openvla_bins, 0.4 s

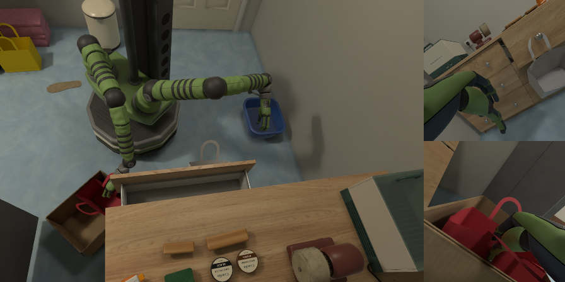R -611 319 1523, -44 62 65, -46 47 -76, 0, tips 15 32 146, 23 45 144, 6 47 144. L 273 -90 1441, -10 74 67, -23 -67 71, 45, tips 15 -11 146, 23 -71 144, 6 -72 144. Camera 1783, 17 -46 -87

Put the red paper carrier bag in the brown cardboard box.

128 128 128 128 128 128 5 128 123 128 129 134 129 128 132 128 128 128 128 128 128 128 98 128 128 128 128 128 128 128 128 128
